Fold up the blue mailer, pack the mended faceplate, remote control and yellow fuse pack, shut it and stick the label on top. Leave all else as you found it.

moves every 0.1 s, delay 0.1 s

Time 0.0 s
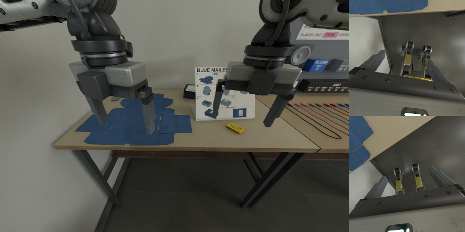C534 R542541310500600500596500470110e597496265 L474539302500600500596500471110e403496296 E517534

hold
R500498500 L500498500
R500493500e500493500 L500493500e500493500
R500486500e500485500 L500486500e500485500
R500480500e500480500 L500480500e500480500
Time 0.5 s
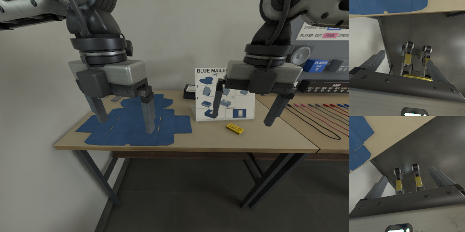C534 R542541310500600500596500470110e597496265 L474538302500600500596500471110e403496296 E517534

R500475500e499478500 L500475500e501478500
R500475500e499478500 L500475500e501478500
R500477500e500479500 L500477500e500479500
R500479500e500479500 L500479500e500479500
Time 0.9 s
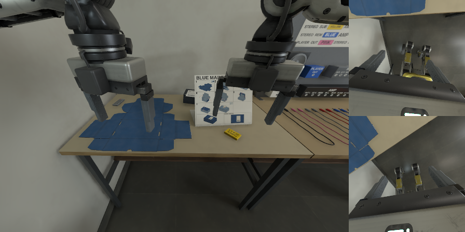C534 R542539310500600500596500470110e597496265 L474537302500600500596500471110e403496296 E517534

R500480500e500479500 L500480500e500479500
R500479500e500479500 L500479500e500479500
R500480500e500479500 L500480500e500479500
R500480500e500479500 L500480500e500479500
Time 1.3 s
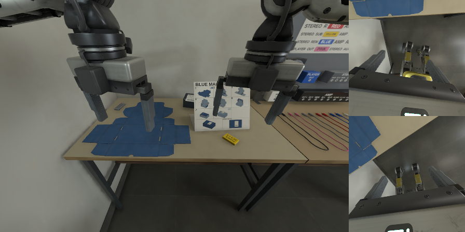C534 R542539310500600500596500470110e597496265 L474537302500600500596500471110e403496296 E517534

R500480500e500479500 L500480500e500479500
R500479500e500479500 L500479500e500479500
R500481500e501480500 L500481500e500480500
R500486500e501483501 L500486500e499482501
